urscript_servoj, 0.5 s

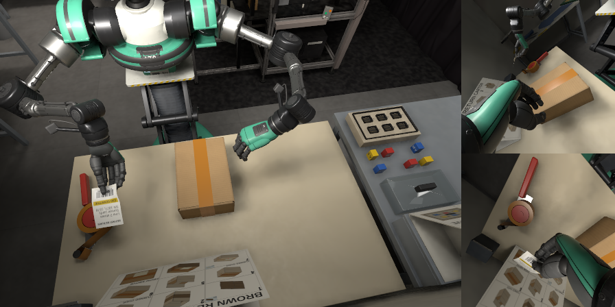R joints 75 44 -62 111 51 -90 -122, 580 -153 1034, 94 0 -34, -34 0 -94, 0, tips 15 43 124, 20 53 125, 4 53 125, -12 49 122, -27 50 110. L joints 75 61 -56 82 119 -87 -66, 505 272 1020, -1 -13 -99, -6 99 -13, 12, tips 15 -33 124, 21 -61 125, 4 -61 126, -12 -61 122, -28 -63 109. Torso joints 258. Base. Camera 919 147 1711, -50 9 -86, 17 99 0
servoj([1.3085, 0.7596, -1.0845, 1.9401, 0.8881, -1.5775, -2.1304]) # right
rq_move(255) # right
set_thumb([0.015, 0.043, 0.124]) # right
set_index([0.020, 0.053, 0.125]) # right
set_middle([0.004, 0.053, 0.125]) # right
set_ring([-0.012, 0.049, 0.122]) # right
set_little([-0.027, 0.050, 0.110]) # right
servoj([1.3026, 1.0603, -0.9789, 1.4231, 2.0818, -1.5163, -1.1593]) # left
rq_move(222) # left
set_thumb([0.015, -0.033, 0.124]) # left
set_index([0.021, -0.061, 0.125]) # left
set_middle([0.004, -0.061, 0.126]) # left
set_ring([-0.012, -0.061, 0.122]) # left
set_little([-0.028, -0.063, 0.109]) # left
set_torso([0.258])
set_base([0.000, 0.000, 0.0000])

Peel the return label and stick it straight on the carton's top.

servoj([1.3172, 0.6646, -1.1284, 2.0100, 0.8394, -1.6802, -2.0005]) # right
set_thumb([0.017, 0.057, 0.118]) # right
set_index([0.020, 0.044, 0.121]) # right
set_middle([0.005, 0.047, 0.123]) # right
servoj([1.3091, 1.0472, -0.9853, 1.4273, 2.0614, -1.5159, -1.1540]) # left
rq_move(221) # left
set_index([0.021, -0.060, 0.125]) # left
